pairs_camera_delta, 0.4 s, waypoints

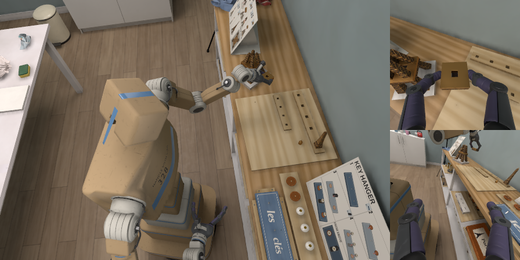R 62 341 1257, 28 -63 72, 94 3 -34, 126, tips 0 -74 146, 0 74 147. L 383 -283 1512, 69 -7 72, 55 69 -47, 45, tips 0 31 145, 0 -31 146. Base. Camera 1381, -9 -50 -86

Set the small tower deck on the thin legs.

R: position x=+0 y=+0 z=+0 | L: position x=-48 y=-145 z=+32 rotation rx=-0.3 ry=-1.8 rz=-3.0 grip=-15 thumb thumb_x=+0 thumb_y=-28 thumb_z=-10 index index_x=+0 index_y=+40 index_z=-16 | base forward=+0 left=+0 turn_left=+0.0
